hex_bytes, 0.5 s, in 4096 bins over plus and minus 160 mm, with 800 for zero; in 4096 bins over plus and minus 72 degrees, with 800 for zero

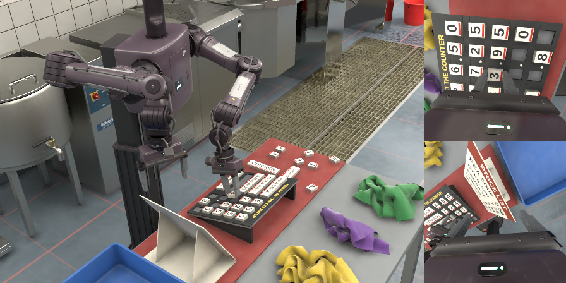R -183 827 1128, 0 100 0, -89 0 -45, 110. L 10 1060 1357, 15 94 -31, -75 32 59, 33. Base. Camera 1145, -3 53 85, 100 6 0

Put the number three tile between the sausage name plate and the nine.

8008008008008008000037D782088F7F27E17F9C7C800800800
